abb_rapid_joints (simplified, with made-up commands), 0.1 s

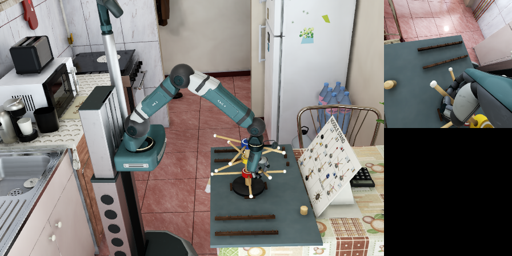R joints 11 38 93 49 136, 617 -100 170, 51 33 -80, -67 -43 -60, 0, tips 18 37 105, 19 55 108, 7 45 63. Torso joints 637. Base. Camera 531 -1474 1192, -13 86 -50, 99 11 -8
MoveAbsJ [11.5,37.7,93.0,49.3,135.7], v10, fine, tool0;
g_MoveTo 0.0;
Set_thumb [17.5,37.1,105.3];
Set_index [18.7,54.7,107.7];
Set_middle [6.8,44.9,63.0];
Set_torso [637.4];
Set_base [0.0,0.0,0.0];

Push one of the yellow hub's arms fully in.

MoveAbsJ [11.4,37.8,92.6,49.5,134.7], v20, fine, tool0;
Set_thumb [20.7,57.6,91.9];
Set_index [23.6,34.9,92.0];
Set_middle [6.8,44.4,63.7];
